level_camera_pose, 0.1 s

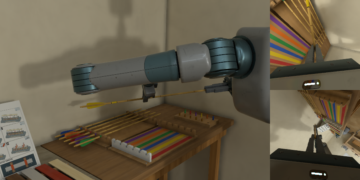R 380 331 1418, -98 10 -15, 18 49 -85, 9. L 53 370 1371, -4 69 72, -18 -72 68, 8. Base. Camera 581, 0 23 97, 100 0 0
R595583604402510485518549415009 L513592593496569572482428568008 B500500500

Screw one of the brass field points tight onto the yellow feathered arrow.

R595583605402511485514485402000 L513592593494563577483423562000
